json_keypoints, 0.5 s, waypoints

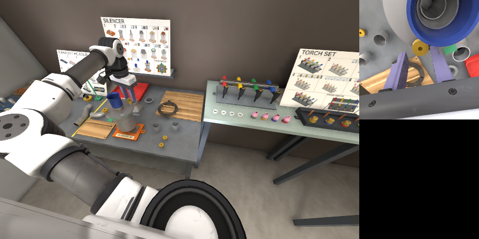R 678 356 223, 0 0 -100, 26 97 0, 35. Base. Head 11 49. Camera 247 15 610, 65 13 -75, 20 -98 0
{"arm": {"points": [678.5, 355.4, 343.2, 671.0, 329.6, 223.1, 685.1, 382.4, 223.3]}, "base": [0.0, 0.0, 0.000], "head": [0.199, 0.848]}

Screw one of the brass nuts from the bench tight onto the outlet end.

{"arm": {"points": [678.0, 355.8, 342.7, 699.7, 339.6, 222.6, 656.1, 372.6, 222.8]}, "head": [0.198, 0.848]}
